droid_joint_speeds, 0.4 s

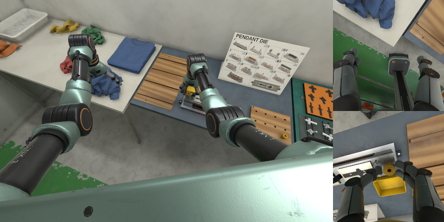R joints 39 -3 50 -2 -90 -48, 616 -210 116, 0 0 -100, 64 77 0, 29, tips 0 -24 145, 12 22 147, -12 23 146. L joints 51 0 49 0 -99 90, 657 238 219, 0 0 -100, 0 -100 0, 126, tips 0 75 145, 12 -74 147, -12 -74 147. Torso joints 863. Base. Camera 122 -9 807, 50 -7 -87, -14 -99 0

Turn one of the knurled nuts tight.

[0.02, 0.00, -0.02, 0.00, 0.00, -1.99, 0.77, 0.000, 0.000, 0.000, 0.000, 0.000, 0.000, 0.000, 0.000, 0.000, 0.00, 0.00, 0.00, 0.00, 0.00, 0.00, 0.00, 0.000, 0.000, 0.000, 0.000, 0.000, 0.000, 0.000, 0.000, 0.000, 0.000, 0.000, 0.000, 0.000]
